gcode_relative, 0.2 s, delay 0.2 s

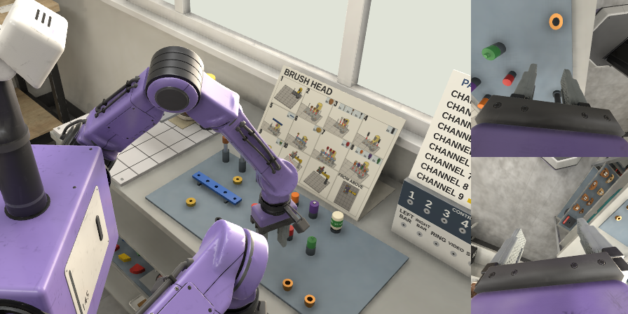R 380 -189 333, 0 0 -100, 0 100 0, 94. L 458 258 89, 0 1 -100, -88 -47 0, 44. Base. Camera 398 -591 1001, -3 79 -61, 100 3 0

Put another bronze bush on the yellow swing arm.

T2 G91 G1 X2.8 Y-3.4 Z-1.7 A0.1 B0.2 C-0.5 S45.0
